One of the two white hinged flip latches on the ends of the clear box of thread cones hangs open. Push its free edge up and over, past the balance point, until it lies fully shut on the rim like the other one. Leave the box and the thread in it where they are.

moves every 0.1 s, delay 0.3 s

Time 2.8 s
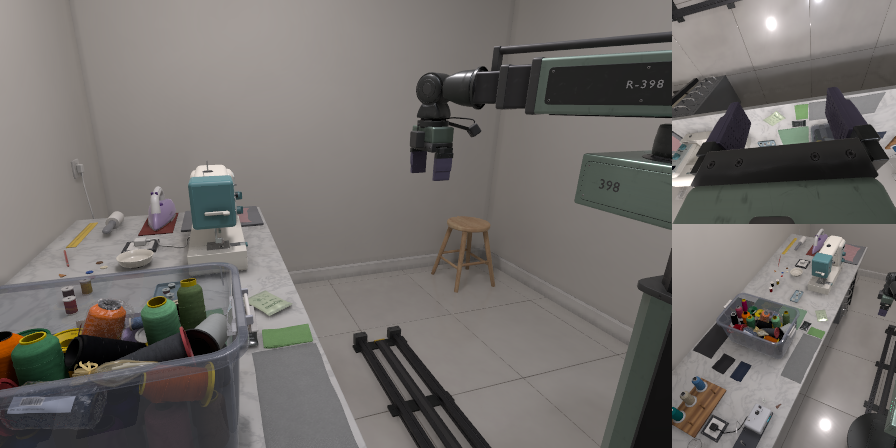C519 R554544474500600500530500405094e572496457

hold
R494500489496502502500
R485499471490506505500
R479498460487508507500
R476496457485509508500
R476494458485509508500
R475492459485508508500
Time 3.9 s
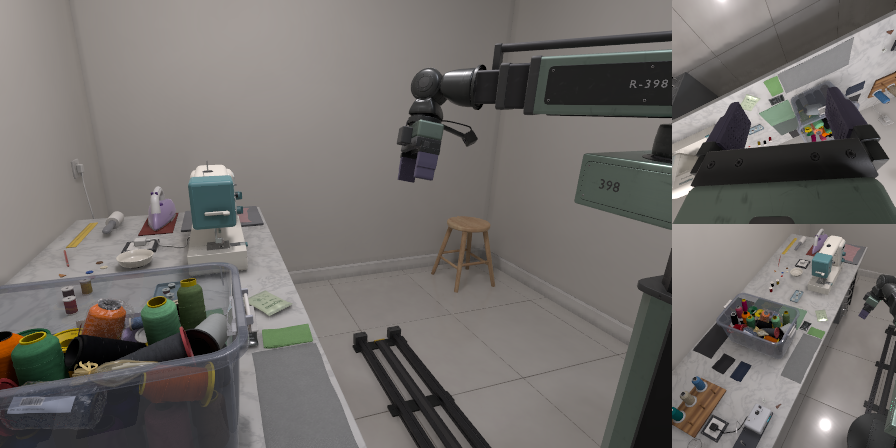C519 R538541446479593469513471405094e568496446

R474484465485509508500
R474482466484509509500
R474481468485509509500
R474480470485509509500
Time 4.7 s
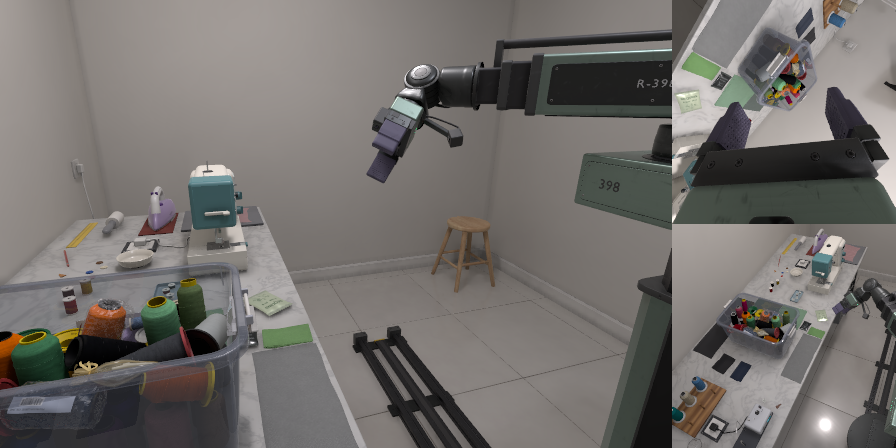C519 R515527416449564443501434425094e563496433

R476475478485509509500
R476474480485509509500
R478474482485509508500
R479474484485509508500
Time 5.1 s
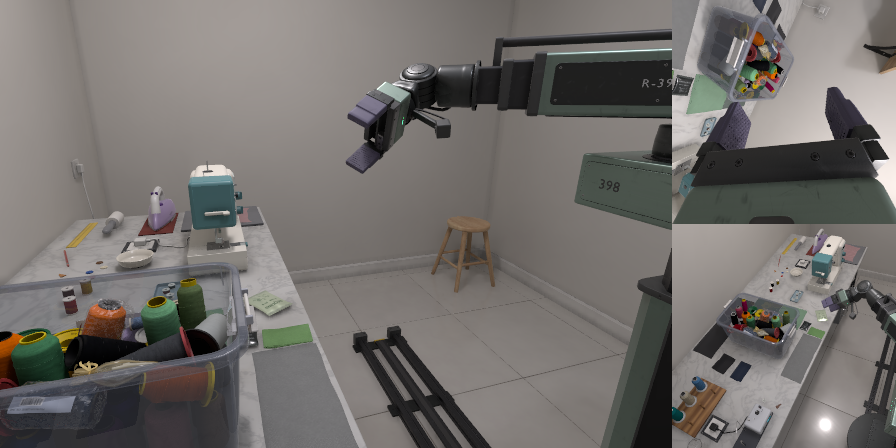C519 R505517405435544438501419441094e560496426

R479474486485509509500
R480473487485509509500
R481474489485509508500
R482474491485509508500
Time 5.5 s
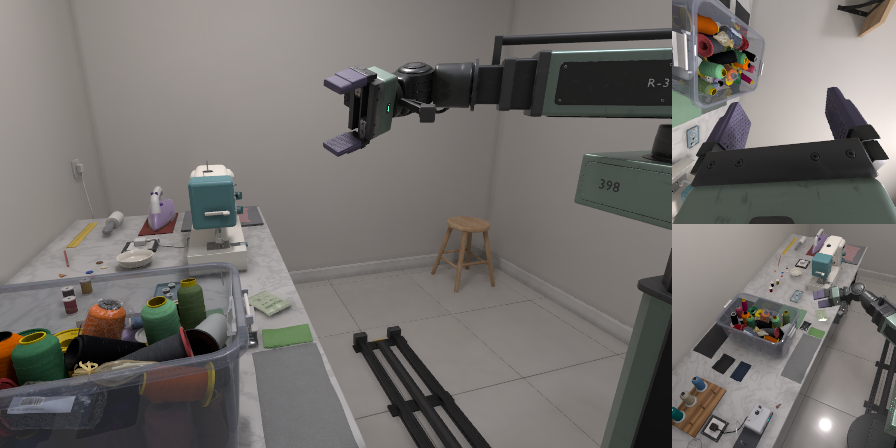C519 R495506398423522440505408460094e557496420

R483474493485509509500
R485475494485509509500
R486475495485509508500
R487476497485509508500
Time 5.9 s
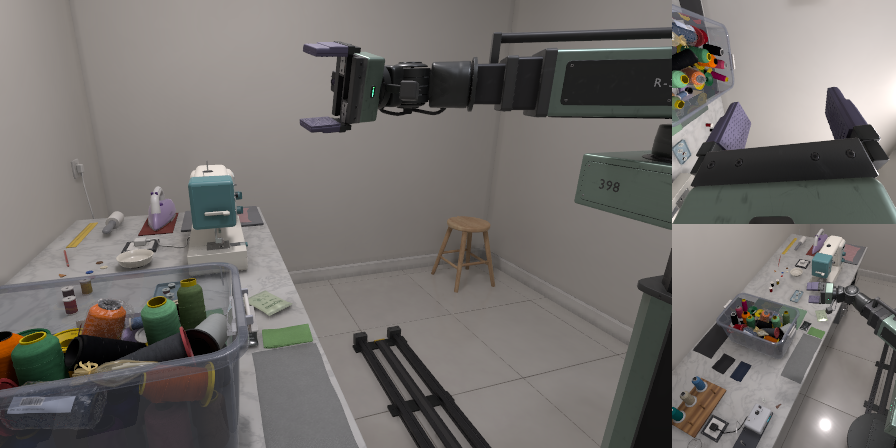C519 R487495394414500449512403481094e554496413

R488477499485509508500
R489478500485509509500
R492484500489507507500
R496493500
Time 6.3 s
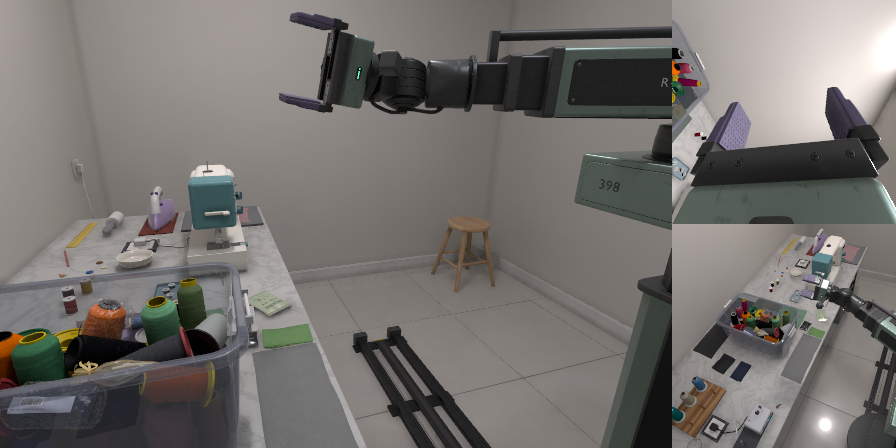C519 R482486392409480463522402501094e550496407

hold
hold
hold
hold
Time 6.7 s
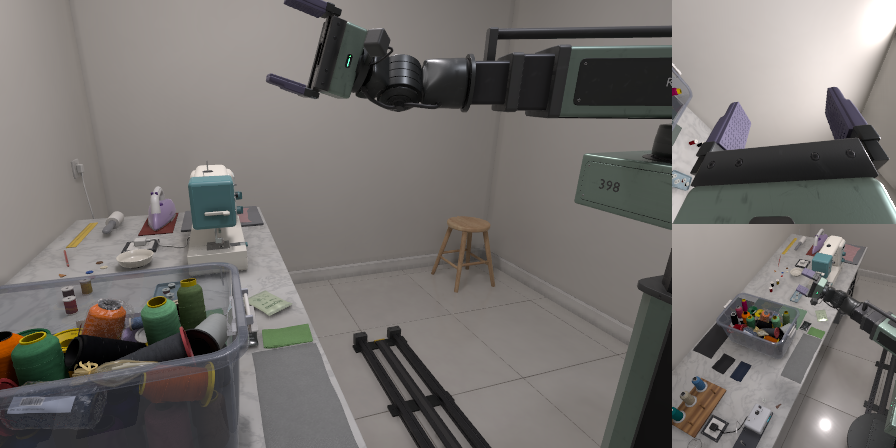C519 R479481392409471471528404508094e549496404

R500503500e500503500
R500507500e500507500
R500511500e500511500
R500513500e500513500
R500516500e500516500
R500520500e501519500
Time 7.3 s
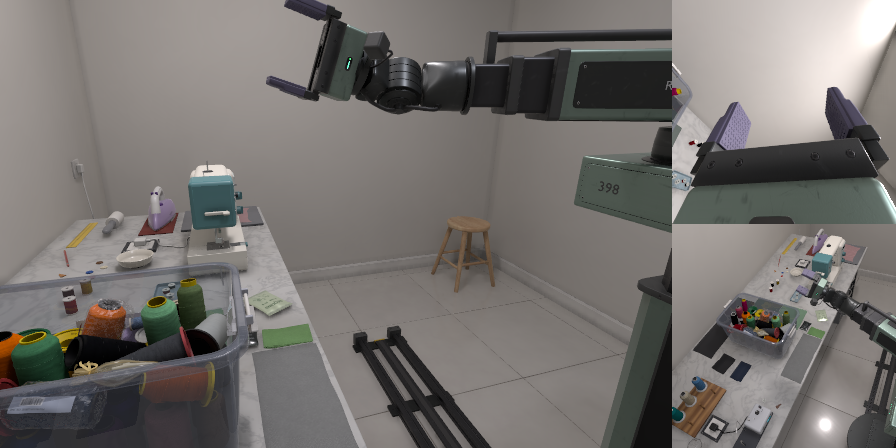C519 R479483392409471471528404508094e549498404

R500523500e501521500
R500526500e501522500
R500528500e501522500
R500528500e501522500
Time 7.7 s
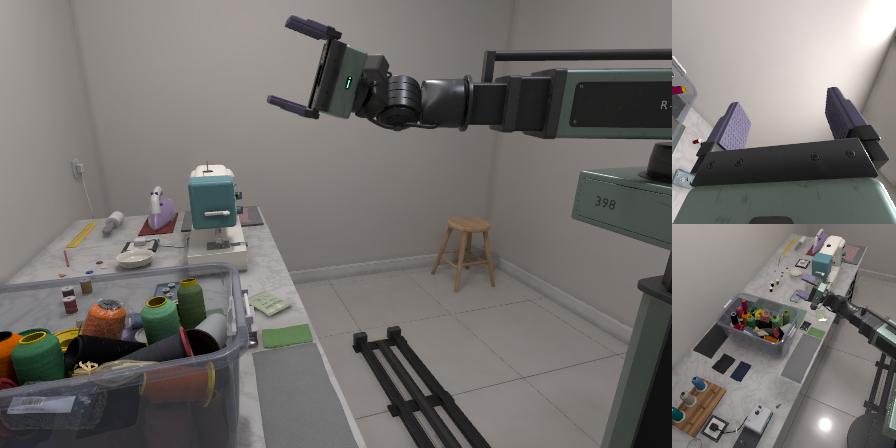C519 R479491392409471471528404508094e549507404

R500526500e501522500
R500524500499500502500e500522500
R500525500e500522500
R500525500e500522500
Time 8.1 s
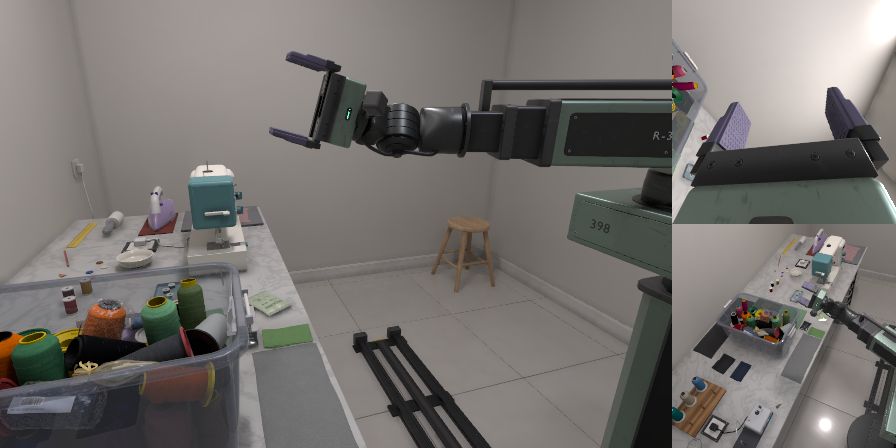C519 R479502392408473471526404508094e549517404

R500525500e500522500
R500524500e500522500
R500524500e500522500
R500525500e500522500
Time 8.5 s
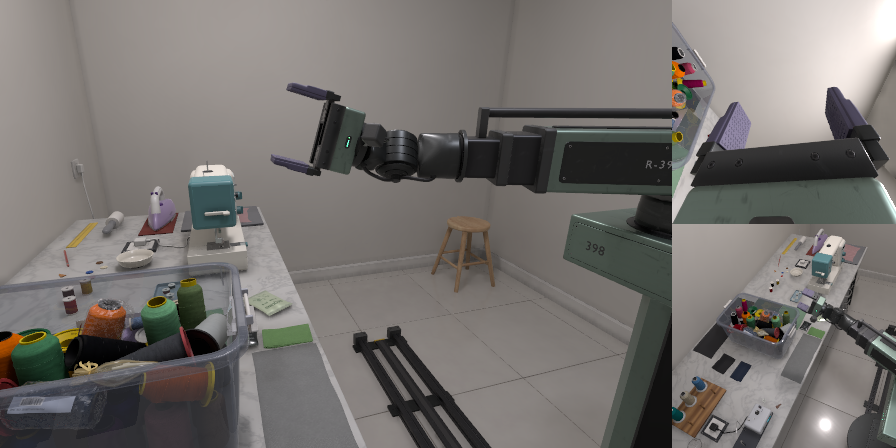C519 R479512392408473471526404508094e549527404

R500526500e500522500
R500526500e500522500
R500526500e500522500
R500525500e500522500
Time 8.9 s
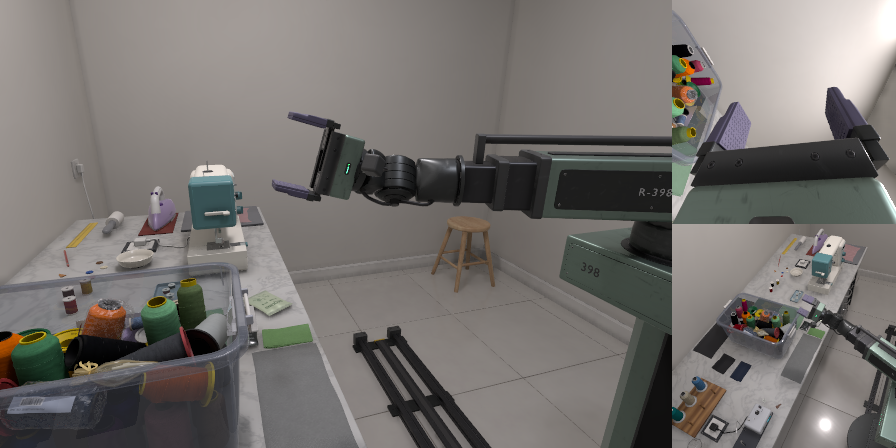C519 R479522392408473471526404508094e549537404

R500524500e500522500
R500524500e500522500
R500525500e500522500
R500525500e500522500
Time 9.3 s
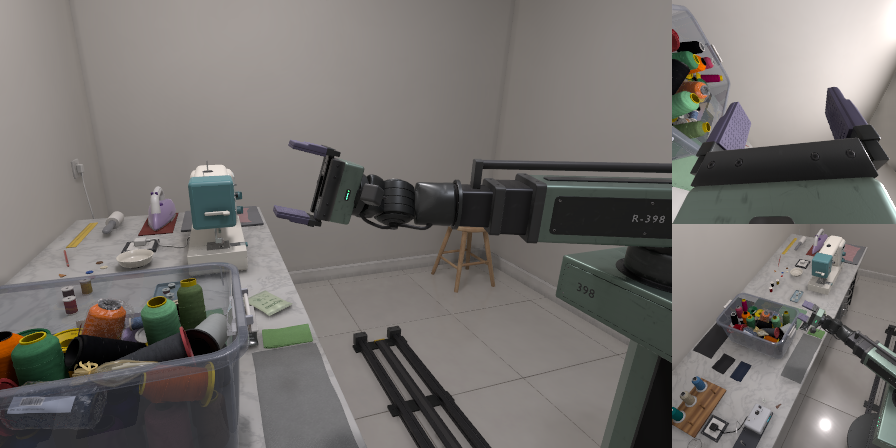C519 R479532392408473471526404508094e549547404

R500525500e500522500
R500525500e500522500
R500525500e500522500
R500526500e500522500
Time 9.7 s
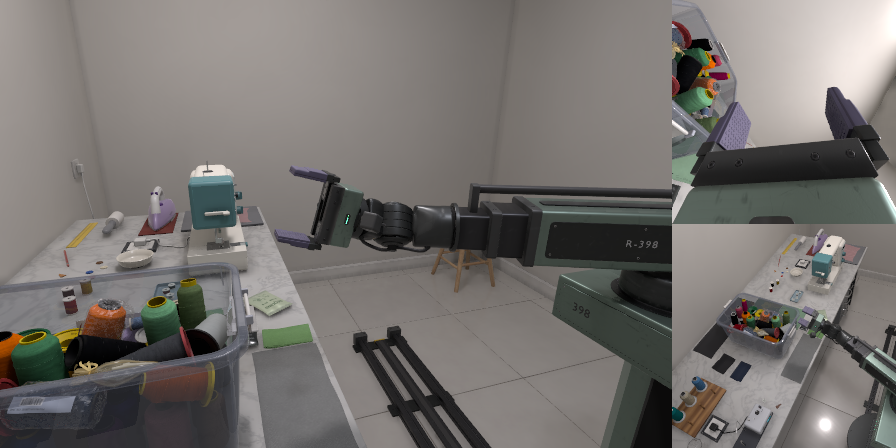C519 R479542392408473471526404508094e549557404

R500525500e500522499
R500525500e500522499
R500525500e500522500
R500524500e500522500
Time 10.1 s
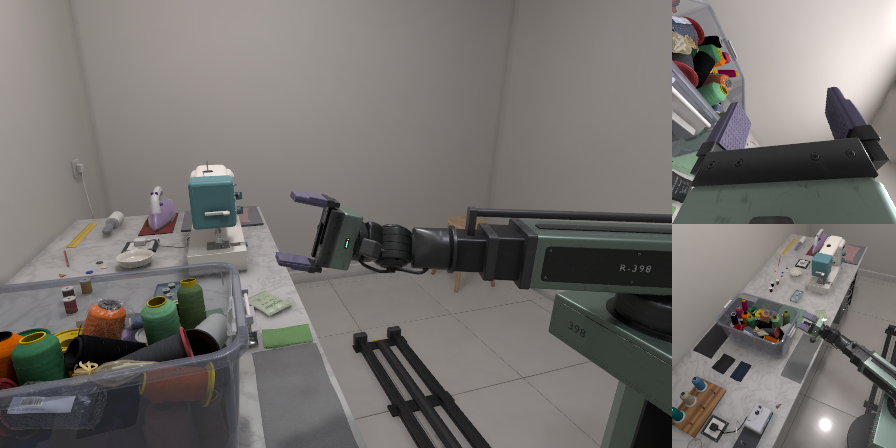C519 R479552392408473471526404508094e549567404

R500524500e500521500
R500524500e500522499
R500526500e500522499
R500526500e500522500
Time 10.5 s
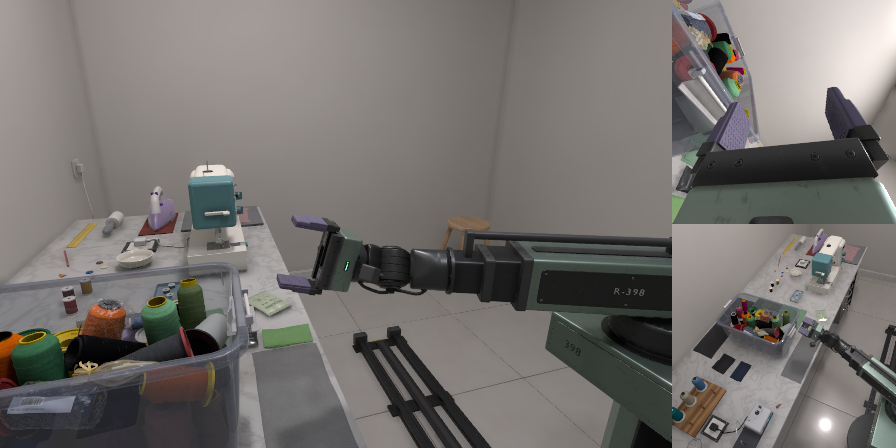C519 R479562392408472471526404508094e549577404

R500523500e500522499
R500520500e499522499
R500517500e499520499
R500513500e499514499
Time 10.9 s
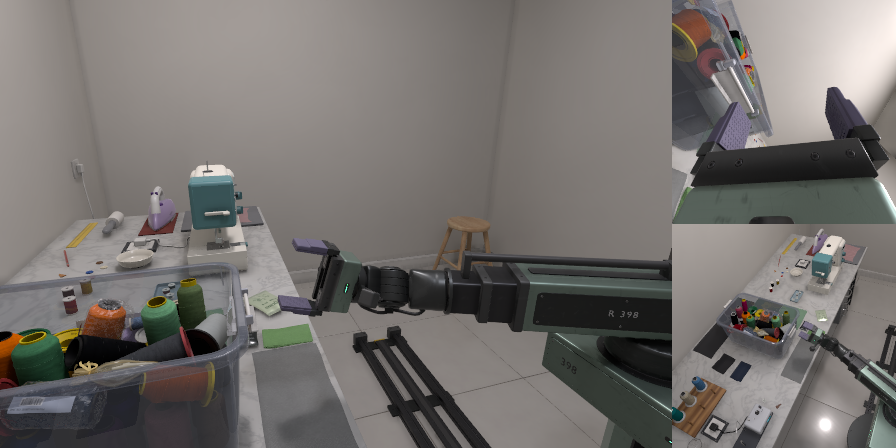C519 R479572392408473471526404508094e549587404

R500508500e500508499
R500504500e500504500
hold
hold
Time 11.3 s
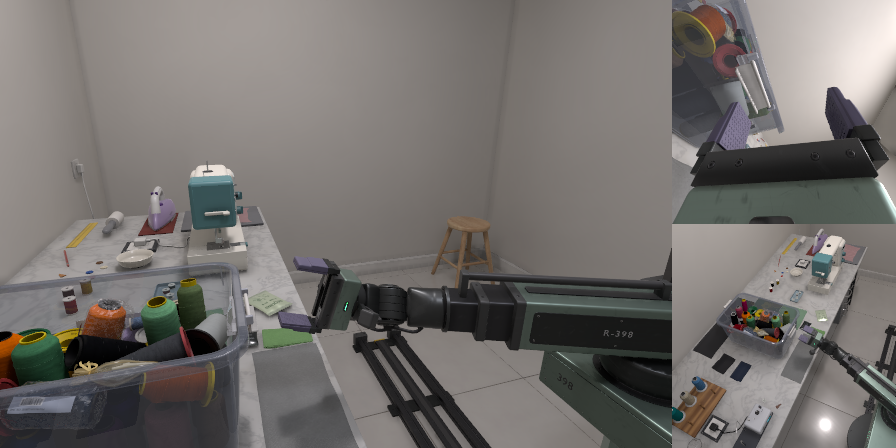C519 R480579392409471471528404509094e549593404

R489500498
R478500495
R474499494500500501500
R477498494
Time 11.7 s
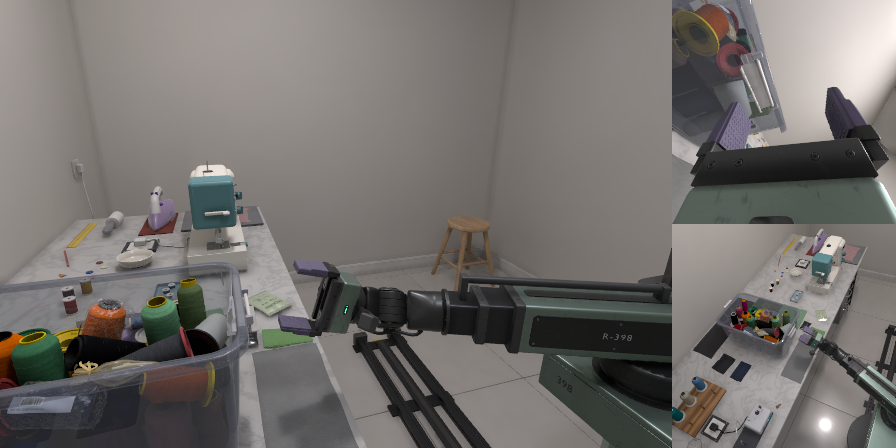C519 R479579392409471471528404509094e547594404

R480498494499500501500
R485498495499500501500
R490497497500500502500
R494496498499500502500
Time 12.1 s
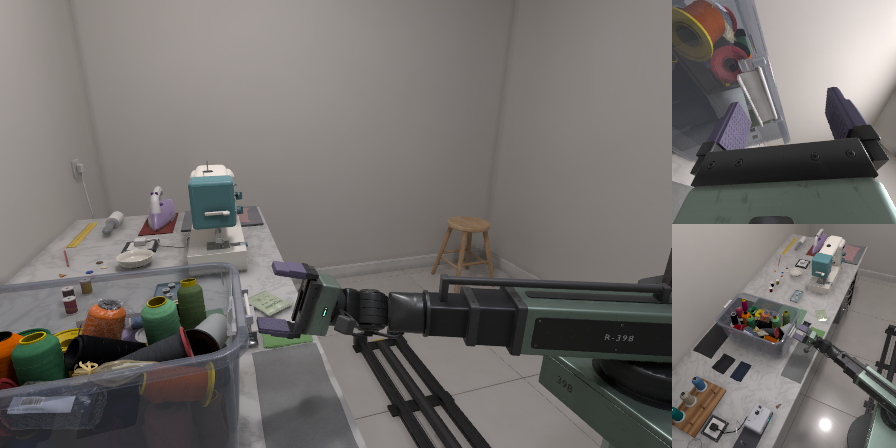C519 R468579390409470471529405509094e537594401

R498496499499500502500
R502496501500500502500
R505497502500500502500
R507498502
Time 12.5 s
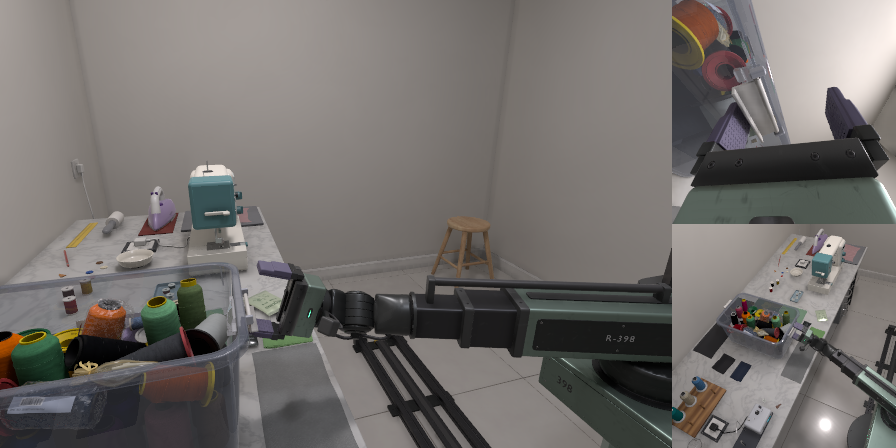C519 R464578388410467472531406510094e533594400

R510497503499500501500
R511495503499500502500
R510493503499500504500
R508492503499500505500
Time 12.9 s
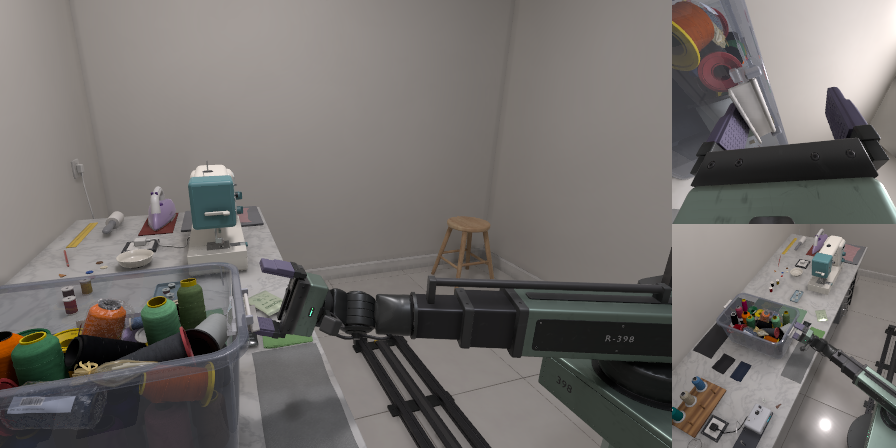C519 R467577389411466472533406510094e536594401

R508490502498500506500
R507490502498500507500
R505489501498500507500
R503489501497500507500
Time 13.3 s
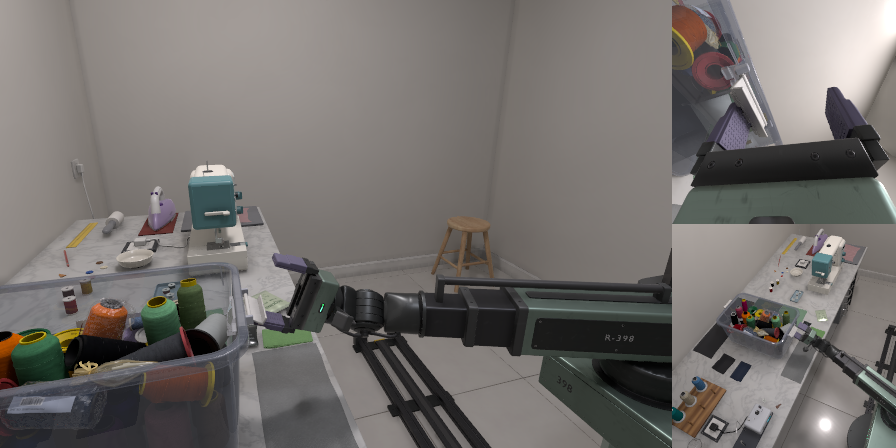C519 R471574390413460472538408512094e539594402

R501489500498500507500
R499490500498500506500
R498493500498500504500
R496497499499500503500
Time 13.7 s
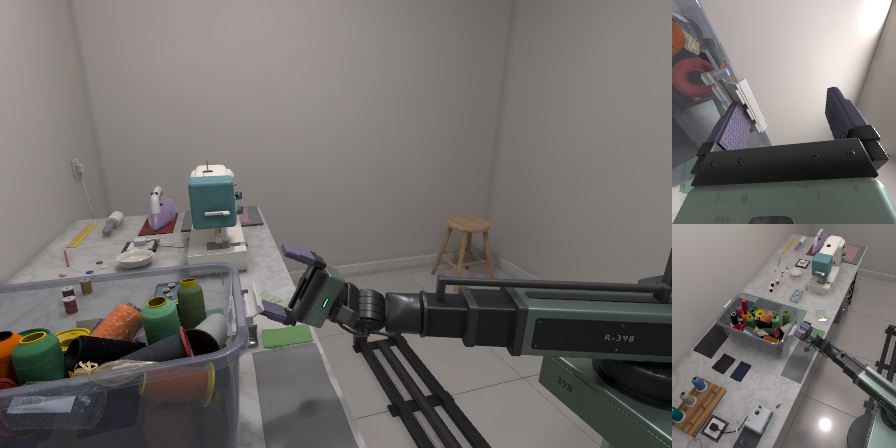C519 R473569391417450474547413515094e538594402

R496498498
R496499498
hold
hold
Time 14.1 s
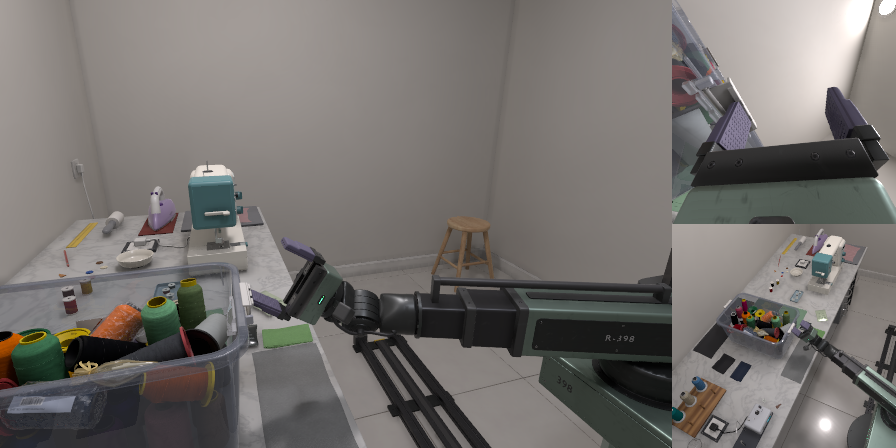C519 R472567391420445475553417517094e535594401

R505499502
R515499504
R527498508
R535499511
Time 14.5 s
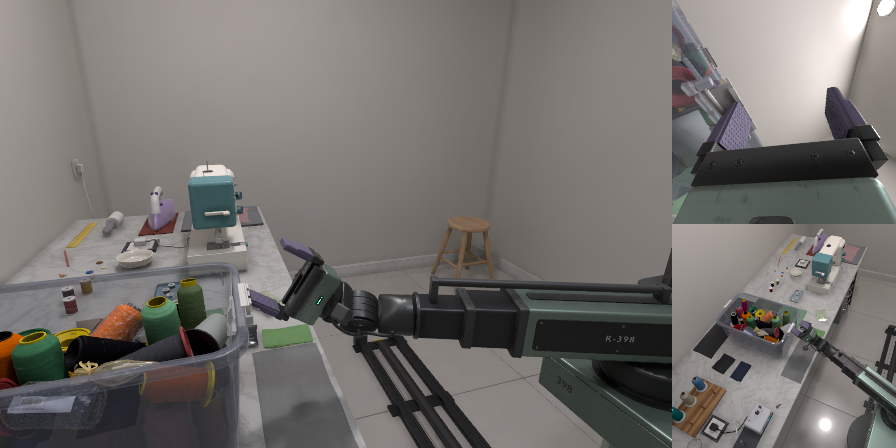C519 R472567391420445475552417517094e536594401

R537500512
R534500510
R527500508
R519500506
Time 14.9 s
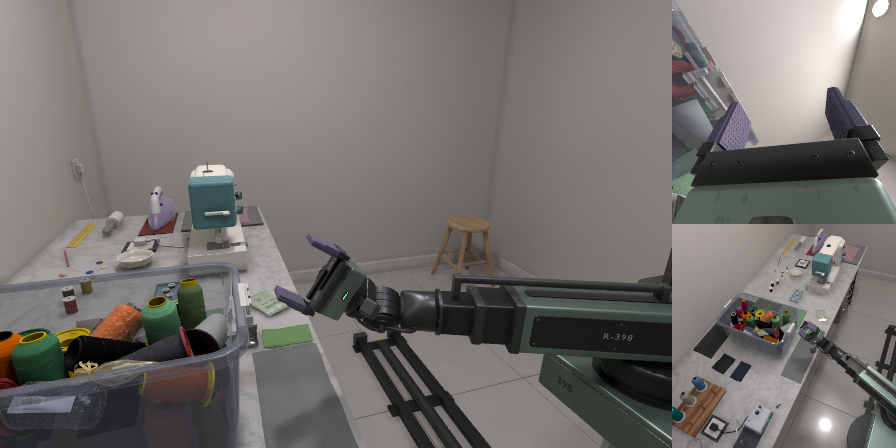C519 R486567395420445475552416517094e550593405

R509500503
hold
hold
hold
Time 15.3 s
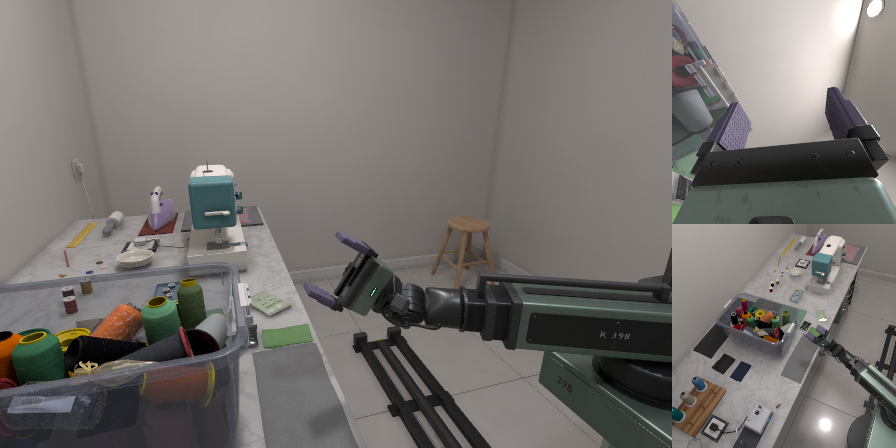C519 R495567398420445475552417517094e558593406

hold
R500498500
R500494500e500494500
R500489500e500489500
R500485500e500485500
R500481500e500482500
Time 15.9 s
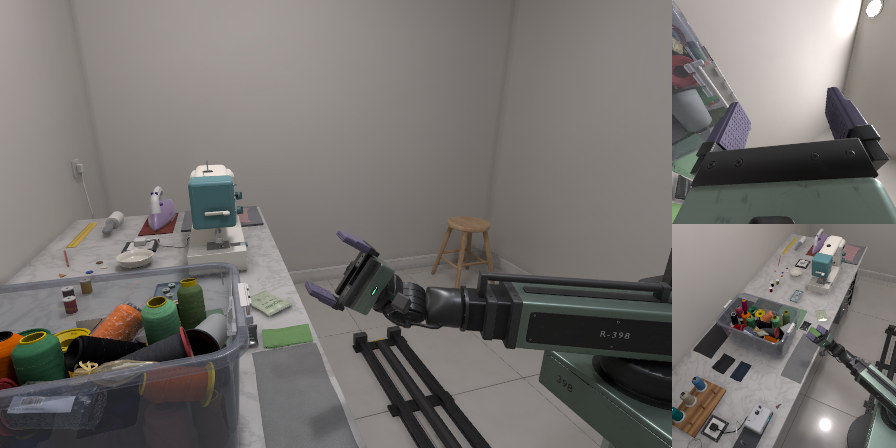C519 R495565398421445475553417517094e558592406

R500477500e499479500
R500474500e499478499
R500472500e498478499
R500473500e499478500
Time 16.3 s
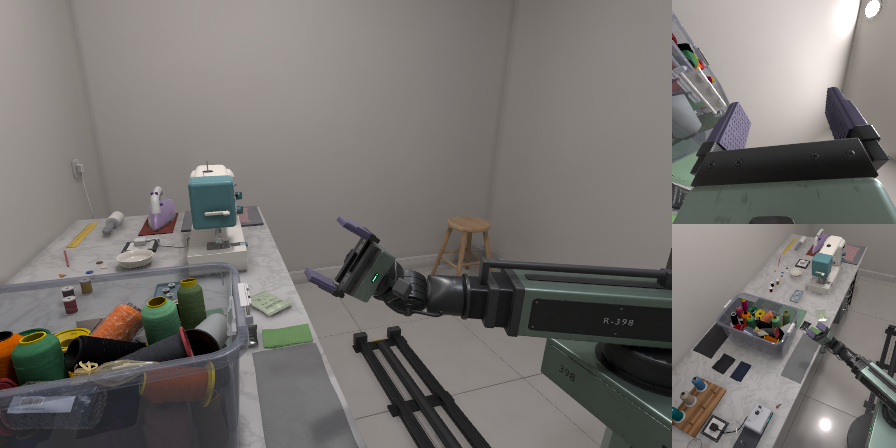C519 R495557398421445475553417517094e558585406

R500474500e499478500
R500475500e500478500
R500475500e500478500
R500474500e500478500
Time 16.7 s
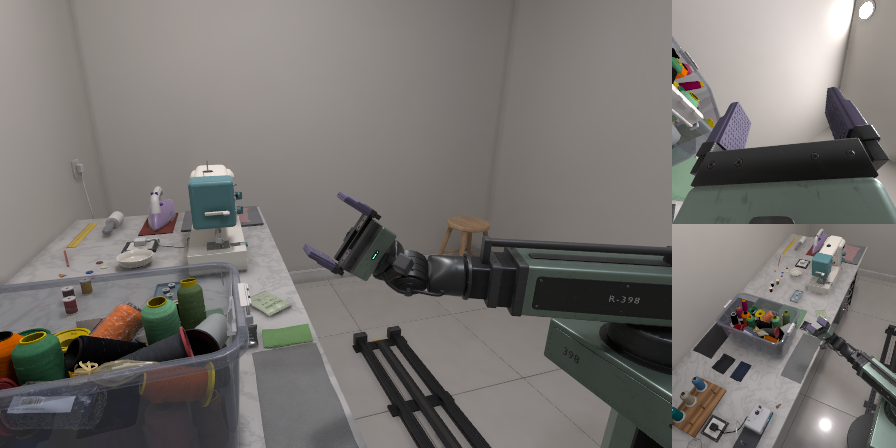C519 R495547398422443475554418517094e558574406

R500474500e500478500
R500474500e500478500
R500474500e500478500
R500474500e500478500
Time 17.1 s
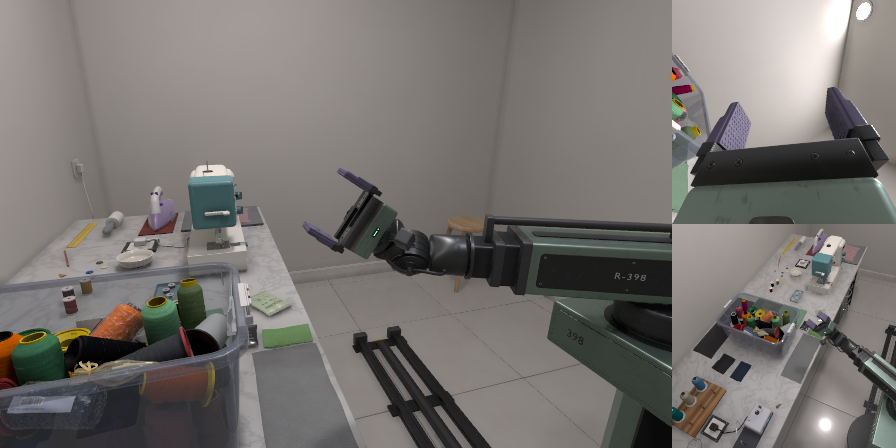C519 R495537398422443475554418517094e558564406

R500474500e500478500
R500475500e500478500
R500475500e500478500
R500475500e500478500
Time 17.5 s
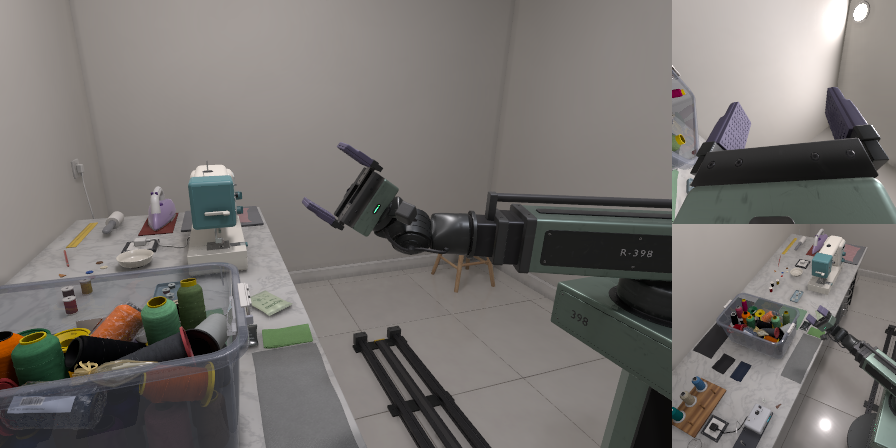C519 R495527398422443475554418517094e558554406

R500475500e500478500
R500475500e500478500
R500475500e500478500
R500475500e500478500
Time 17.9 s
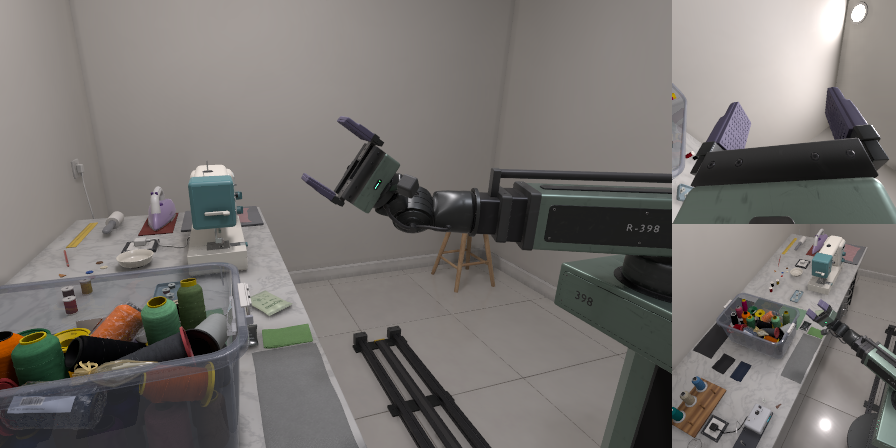C519 R495517398422443475554418517094e558544406

R501475500e500478500
R501475500e500478500
R500476500e500478500
R499479500e500478500
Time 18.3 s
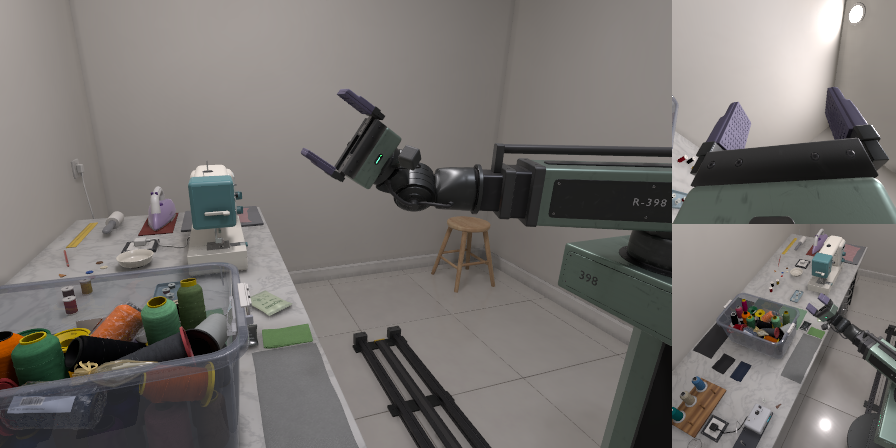C519 R495507398421443475554418517094e558534406

R500484500e501481500
R500489500e501488500
R500495500e500494500
hold
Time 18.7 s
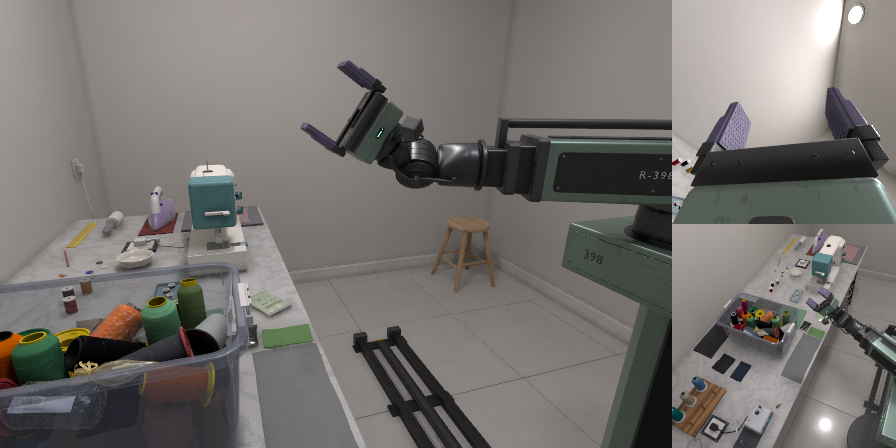C519 R495498398421445475553417517094e558525406

hold
R479511493500501492470
R459522485499503484500
R453527481498503481500
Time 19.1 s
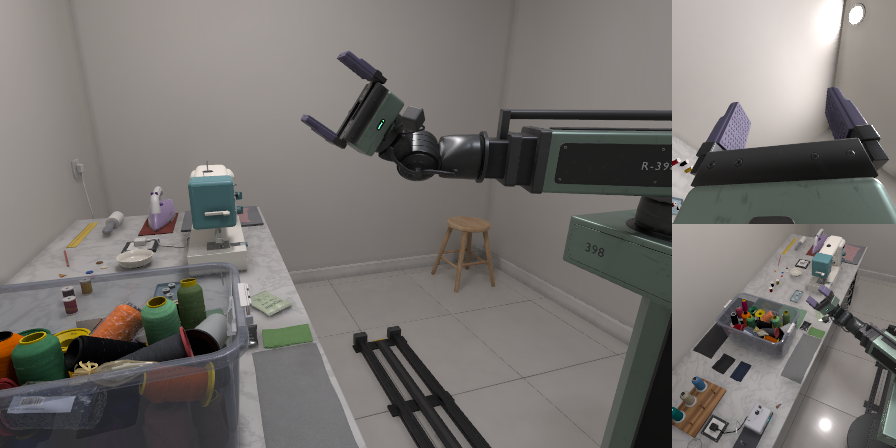C519 R495497398420445475553417517094e558524406

R457528482498502481500
R458530483499502481500
R460531482499503481500
R465530483499503482500
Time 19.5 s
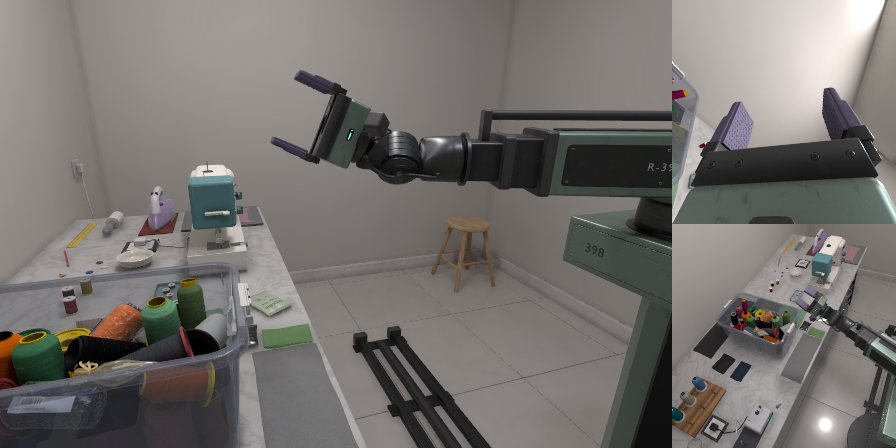C519 R477507391408466479531406517073e546524399

R469528484499502483500
R474524486499502485500
R481519489499502488500
R486515491499501491500
